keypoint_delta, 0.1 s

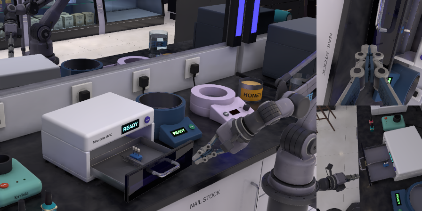R 139 627 1149, -67 70 25, -62 -71 33, 0. Camera 712, 2 38 92, 100 -4 0

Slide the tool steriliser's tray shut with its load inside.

R498501501500500500500500500
